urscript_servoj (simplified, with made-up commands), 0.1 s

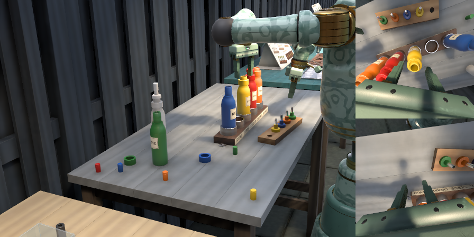R joints 91 37 -113 119 -136 75 -138, 395 -125 99, 17 9 -98, -45 89 1, 38. L joints 91 29 -88 97 123 -110 92, 468 109 221, 1 -1 -100, 20 98 -1, 57. Torso joints 419. Base. Camera -559 1363 593, 71 -62 -32, -67 -74 -5
right: servoj([1.5801, 0.6435, -1.9782, 2.0693, -2.3771, 1.3034, -2.4129])
right: rq_move(166)
left: servoj([1.5892, 0.5044, -1.5384, 1.6909, 2.1474, -1.9164, 1.6077])
left: rq_move(123)
set_torso([0.419])
set_base([0.000, 0.000, 0.0000])

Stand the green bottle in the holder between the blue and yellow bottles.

right: servoj([1.5783, 0.5958, -1.9703, 2.0741, -2.3869, 1.3258, -2.3794])
left: servoj([1.6352, 0.5507, -1.5232, 1.7143, 2.2195, -1.9621, 1.5471])
set_base([0.000, 0.000, -0.0003])
